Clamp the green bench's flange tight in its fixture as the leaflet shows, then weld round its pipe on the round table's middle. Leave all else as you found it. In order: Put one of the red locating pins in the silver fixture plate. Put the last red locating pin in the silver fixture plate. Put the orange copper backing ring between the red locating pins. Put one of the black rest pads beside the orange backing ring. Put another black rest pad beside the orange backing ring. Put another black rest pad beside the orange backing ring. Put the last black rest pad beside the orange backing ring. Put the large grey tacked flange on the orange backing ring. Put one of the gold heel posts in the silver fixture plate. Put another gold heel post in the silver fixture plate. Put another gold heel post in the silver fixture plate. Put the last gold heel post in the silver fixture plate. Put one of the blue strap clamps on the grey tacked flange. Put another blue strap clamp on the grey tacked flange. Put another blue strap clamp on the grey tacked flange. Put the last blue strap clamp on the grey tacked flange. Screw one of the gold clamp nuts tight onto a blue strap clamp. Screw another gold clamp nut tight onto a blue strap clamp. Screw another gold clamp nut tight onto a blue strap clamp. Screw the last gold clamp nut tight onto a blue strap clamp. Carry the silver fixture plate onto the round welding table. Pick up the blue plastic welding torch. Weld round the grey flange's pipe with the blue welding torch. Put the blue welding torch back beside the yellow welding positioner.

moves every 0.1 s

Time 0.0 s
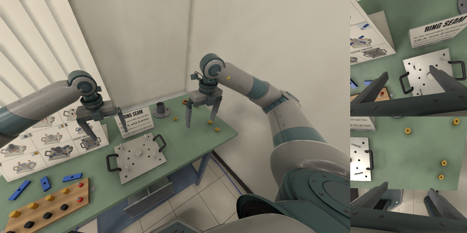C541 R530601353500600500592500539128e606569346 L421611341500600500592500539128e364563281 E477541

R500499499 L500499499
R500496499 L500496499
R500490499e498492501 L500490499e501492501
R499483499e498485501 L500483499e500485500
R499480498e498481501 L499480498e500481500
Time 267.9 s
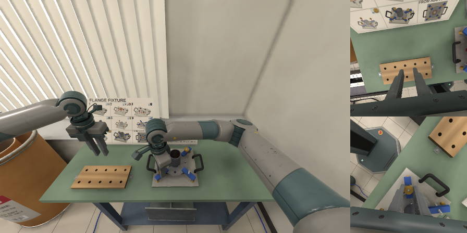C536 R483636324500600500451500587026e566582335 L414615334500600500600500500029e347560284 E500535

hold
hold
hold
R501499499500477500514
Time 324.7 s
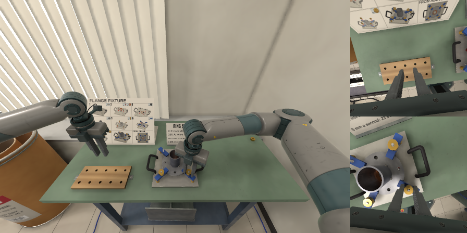C536 R515637324500600500585500447027e600567330 L414616334500600500600500500029e347560284 E500535

R501500499500575500500
R501500499500575500500e499509499
R501500499500574500500
R501500499500574500500
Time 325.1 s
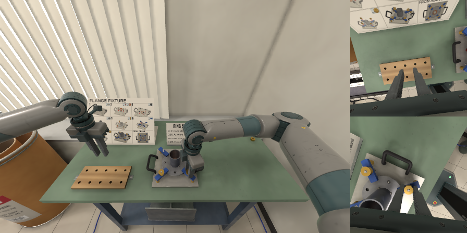C536 R515637324500600500519500402027e600570329 L414616334500600500600500500029e347560284 E500535

R501500499500575500500e499509499
R501500499500575500500
R501500499500575500500
R501500499500575500500
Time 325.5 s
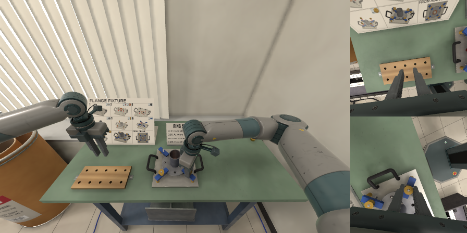C536 R515637324500600500441500419027e600573329 L414616334500600500600500500029e347560284 E500535

R501500499500575500500e499509499
R501500499500575500500
R501500499500575500500
R501500499500575500500
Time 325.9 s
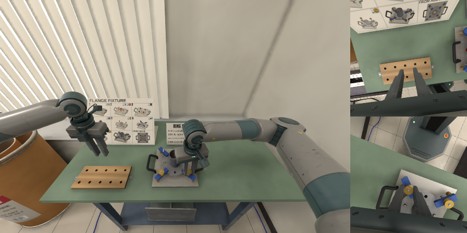C536 R515637324500600500401500489027e600575329 L414616334500600500600500500029e347560284 E500535

R501500499500575500500
R501500499500575500500e499511498
R501500499500575500500
R501500499500571500500
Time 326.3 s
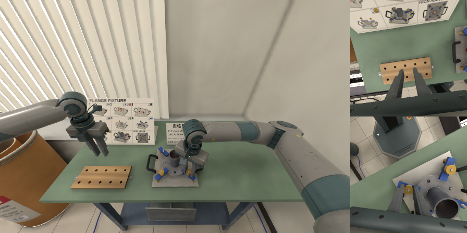C536 R516637324500600500424500565027e599579328 L414616334500600500600500500029e347560284 E500535

R501500499500552500500
hold
hold
hold
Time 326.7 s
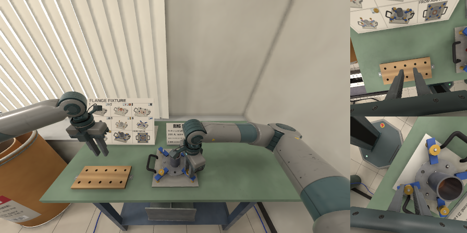C536 R515637324500600500460500592027e599581328 L414616334500600500600500500029e347560284 E500535

hold
hold
R501499499500478500515
R501499499500455500509
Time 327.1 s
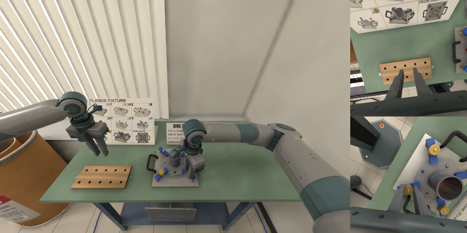C536 R516637324500600500457500590038e599581328 L414616334500600500600500500029e347560284 E500535

R501499499500435500500e503489502
R500499499500428501500
R501499499500426501500
R501500499500426500500
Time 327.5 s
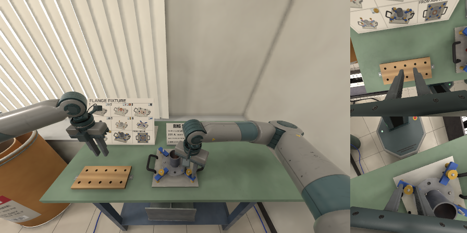C536 R515637324500600500408500538036e600578328 L414616334500600500600500500029e347560284 E500535

R501499500500425500500e500486503
R501499499500425500500
R500499499500425501500
R501499499500425501500
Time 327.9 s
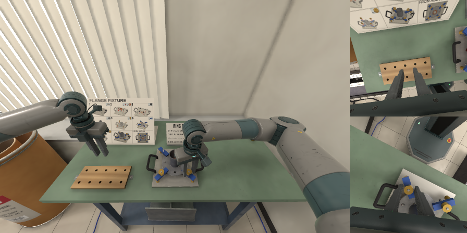C536 R515637324500600500409500458036e600574329 L414616334500600500600500500029e347560284 E500535

R501499499500425501500
R501499499500425500500
R501499499500426500500e500487502
R500499499500426500500
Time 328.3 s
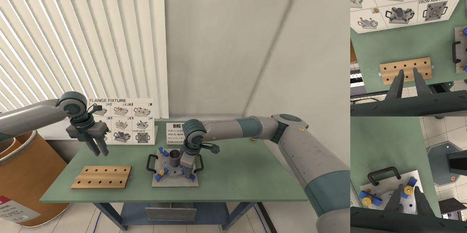C536 R515637324500600500469500405036e600571329 L414616334500600500600500500029e346560284 E500535

R500499499500426500500
R501499499500425500500
R501499499500425500500
R501499499500425500500
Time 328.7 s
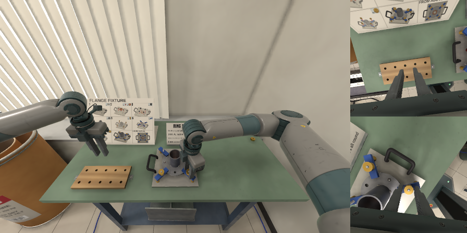C536 R515637324500600500548500412036e600568330 L414616334500600500600500500029e347560284 E500535

R501499499500425500500
R501500499500425500500e500490501
R501500499500425500500
R501499499500425500500
